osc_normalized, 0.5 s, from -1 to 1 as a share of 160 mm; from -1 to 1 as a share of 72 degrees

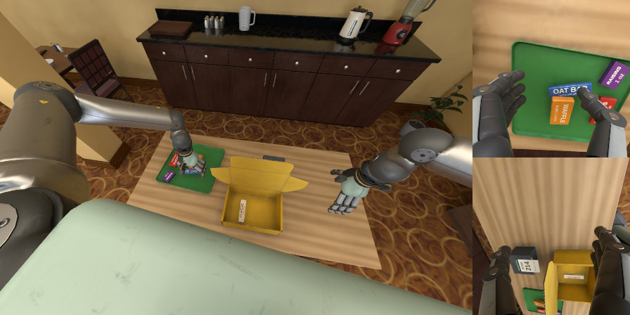R 441 -282 237, 13 2 -99, -99 -10 -14, 126, tips 0 -75 145, 23 74 147, 0 74 147, -23 74 147. L 436 333 100, -8 -2 -100, -11 99 -1, 82, tips 0 51 145, 23 -49 147, 0 -49 147, -23 -49 147. Base. Head 16 56. Camera 124 19 800, 53 15 -83, 27 -96 0

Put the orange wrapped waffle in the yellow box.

[0.000, -0.001, 0.000, 0.000, 0.000, 0.000, -1.00, 0.000, 0.000, 0.000, 0.000, 0.000, 0.000, 0.000, 0.000, 0.000, 0.000, 0.000, 0.000, 0.604, 0.267, -0.101, -0.002, 0.010, -0.001, -0.32, 0.000, 0.000, 0.000, 0.000, 0.000, 0.000, 0.000, 0.000, 0.000, 0.000, 0.000, 0.000, 0.000, 0.000, 0.000, 0.000, 0.000]
